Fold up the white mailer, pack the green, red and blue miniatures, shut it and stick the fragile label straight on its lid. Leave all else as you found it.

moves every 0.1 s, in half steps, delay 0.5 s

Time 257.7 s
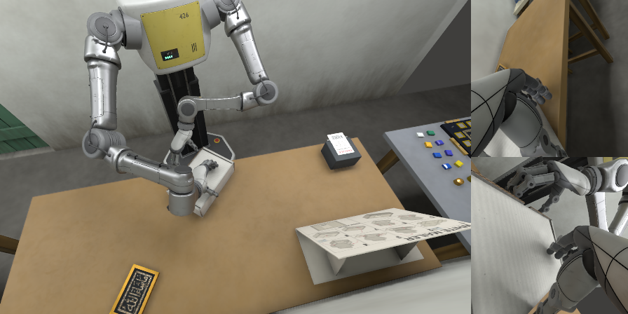C557 R475698352548585522485483597097t509494634i527606636m507608635r489609631e387652365 L445707386526596488566491575086t510500634i525398636m507397636r488396632e529665443

R503500502
hold
R500498503
hold
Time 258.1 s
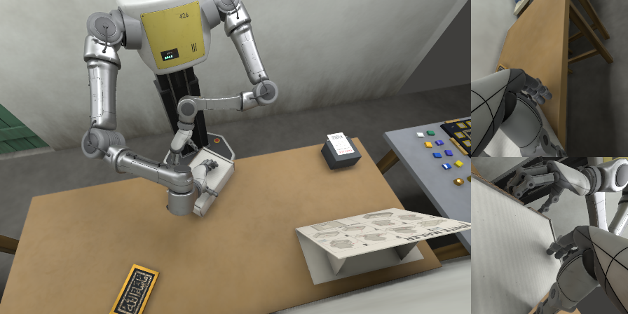C557 R475698353548585521485484598096t509494634i527605636m507608635r489609631e386652365 L444707386526596488566491575086t510500634i525398636m507397636r488396632e529665443

L502500501
R500498500503502502500 L507500497497502500500
R497498498509506504500 L515498489e518486498
R495496497514510505500 L526498487500506500500
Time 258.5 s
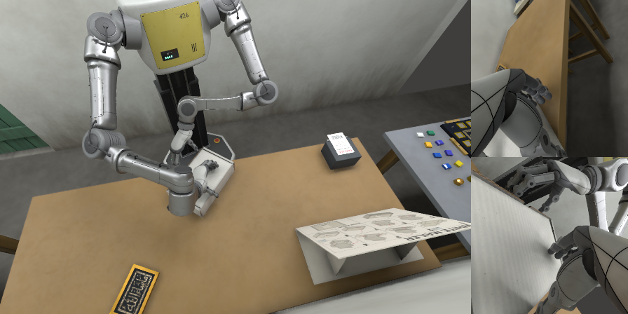C557 R475698352548585521485484598099t509493634i525608636m507608635r489609631e387652365 L445707386526596488566491575086t510500634i525398636m507397636r488396632e529665443

R495496497515510506500 L533498492500514500500
R499496494511512505500 L542498496500520500500
R507498490505516503500t500502500 L552498495500524500500
R513500485502520501500 L560498491499528502500t500501500
R518500478500524500500t501506501e501496498 L562498485500528500500r499500500
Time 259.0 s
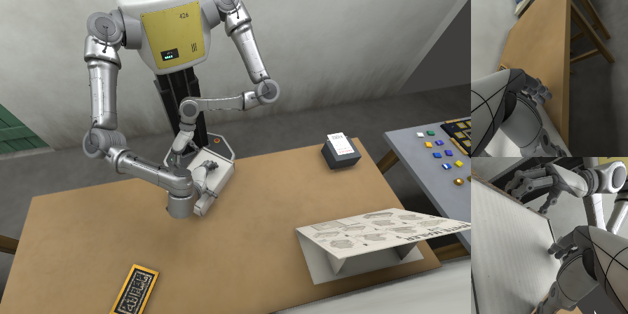C557 R475698352547585524488479597099t509493634i525608636m507608635r489609631e387652365 L447707384526596487567492574086t510500634i525398636m507397636r488396632e531664443

R520500475500528500500t501507501 L560498481500528500500
R518500471500530500500t501508502 L559498478500528500500
R516498470498530499500t501509502 L559498476500528500500
R515498469498530499500t501509502 L556498473500528500500t500499500i500499500
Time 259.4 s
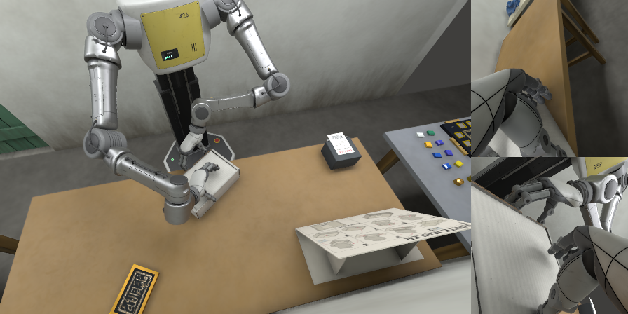C557 R475698349548584525499472596103t509489633i525608636m507608635r489609631e388652364 L456707383524596483578492562086t510500634i525398636m507397636r489397632e541658445

R512500469501530498500t501509502 L555498471500528500500t500495500i500502500m500501499
R512498469501530498500t501509502 L553498467500528500500t500492501m500502500
R509498470498530499500t501509502 L550498464500528500500t500493501i500504501
R508500469498530499500t501509502 L548498460500528500500t500497500i500502500
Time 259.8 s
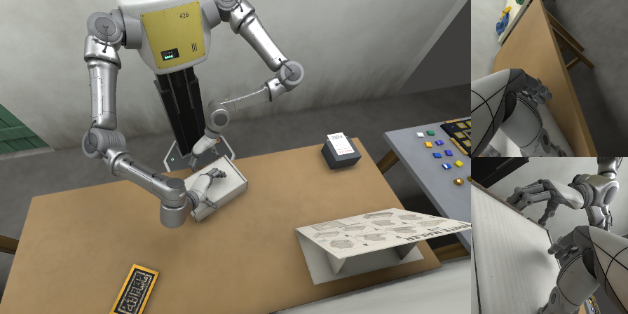C557 R479698342551585515519472594102t509490632i525608636m507608635r489609631e387652364 L468707379519596478590492544087t510501634i525398636m507397636r490398631e553647447

R503498468500530500500t501509502 L542498461500524500500t499501500i500501500
R503498468500530500500t501509502 L533496467501520498500t499503499i500499499m500499499
R502498472498528499500 L518492486501512498500t499504500i500498500m500499500
R501498478498522499500e490502500 L502486511500504500500
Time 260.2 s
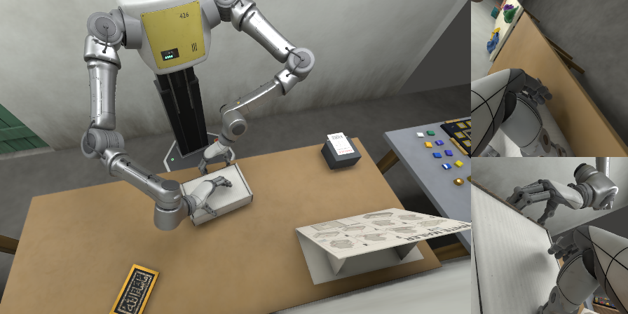C557 R482698333553584503539472588100t509492633i525608636m507608635r489609631e385653365 L479707372514596475597492523081t511496634i525399636m507399635r490397631e559632445

R500482483500514500500e495492497 L497484522t499504499i500498499m500499500r499501500
R502454484t499497500e504478488 Li500498500m500499500r500500499
R503450490498502499500t499494499e505478486 L498498506r500500499
R502472497t499493499 Lt500501500i500499500r500499500
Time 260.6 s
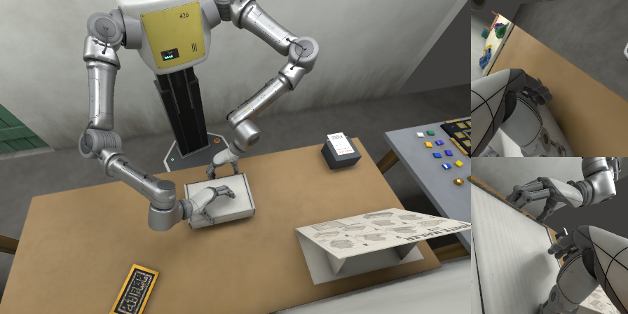C557 R483698325553585492557472578096t510496634i525608636m507608635r489609631e382654366 L487707364509596473600492506080t511496634i525400636m507399635r490397631e558618438

hold
hold
hold
R500498503
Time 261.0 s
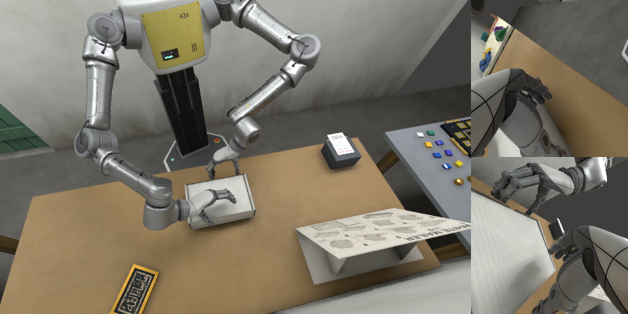C557 R483692320552585487563472572093t510499635i525608636m507608635r489609631e379652365 L487705367509596473600492505086t510500634i525397636m507398635r489397631e560616439

hold
L499498504
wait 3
L512482514t501496500i500504500m500503500r500504500e510480507
L525462523t501493500i500507500m500507500r500507500
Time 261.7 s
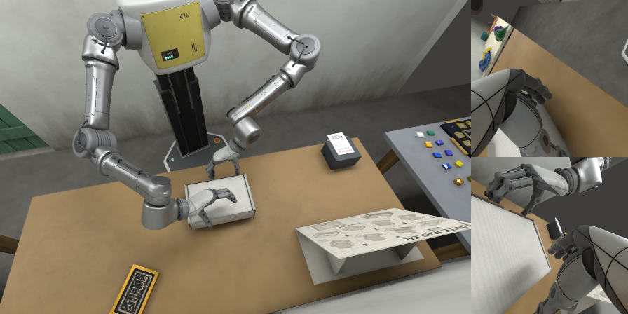C557 R484691320552584487563472572099t509493634i525608636m507608635r489609631e379651364 L487705367509596473600492505087t510500634i525397635m507398635r489396631e559616439

L532448528t502490500i500510500m500510500r500510500
L535440527t502489500i500511500m500511500r500511500
L533438519t502489500i500511500m500511500r500511500
L525444513t502489500i500511500m500511500r500511500
L514466508t502490500i500511500m500511500r500511500
Lt501491501i500511500m500511500r500511500
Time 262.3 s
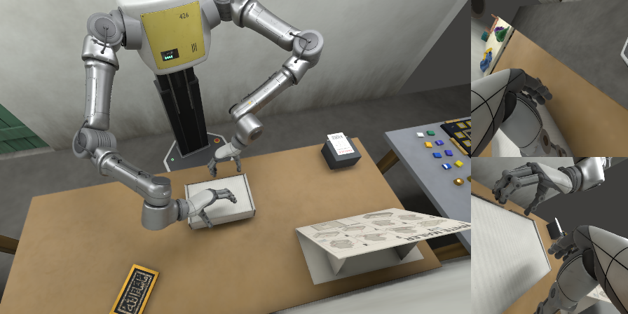C557 R484691319552584487563472572099t509493634i525608636m507608635r489609631e379651364 L490701369509596472600492505080t511497634i525401635m507400635r489400631e562612442

Lt501491501i500505500m500505500r500505500
Lt500498500i500505500m500505500r500505500
Lt501497500r500503500
Lt500497499
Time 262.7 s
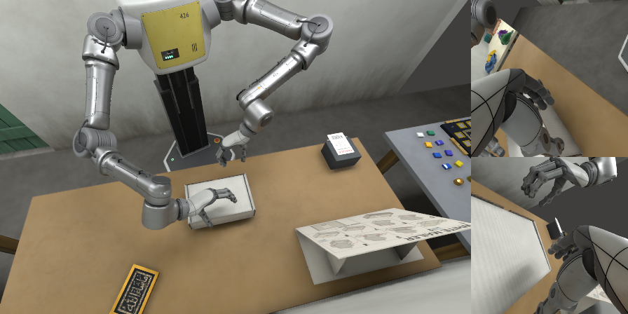C557 R484691320552584487563472572099t509493634i525608636m507608635r489609631e379651364 L497689373509596472600492505054t513484634i525414635m507414636r489413631e568603448

L500498500499498502500t500499500r500501500
L499496492497494505500t500499500
L499496484495488511500e503530507
L502496477492482514500e509544519
